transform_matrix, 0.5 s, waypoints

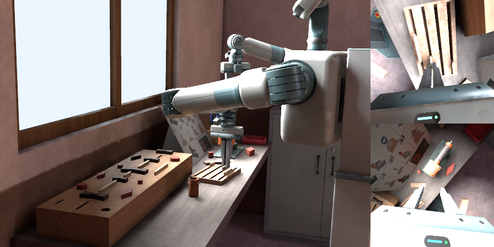R 543 -421 289, 0 0 -100, -73 -68 0, 56. L 451 -170 37, 0 0 -100, 100 9 0, 6. Base. Camera -373 1515 528, 51 -84 -17, -85 -52 2
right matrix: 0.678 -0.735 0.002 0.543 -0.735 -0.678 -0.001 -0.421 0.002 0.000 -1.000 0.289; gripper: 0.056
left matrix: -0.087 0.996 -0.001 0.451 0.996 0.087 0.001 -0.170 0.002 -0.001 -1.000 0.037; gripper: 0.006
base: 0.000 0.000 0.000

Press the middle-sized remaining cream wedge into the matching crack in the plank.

right matrix: 0.678 -0.735 0.002 0.543 -0.735 -0.678 -0.001 -0.421 0.002 -0.001 -1.000 0.289
left matrix: -0.087 0.996 0.001 0.451 0.996 0.087 0.002 -0.169 0.002 0.001 -1.000 0.061; gripper: 0.000
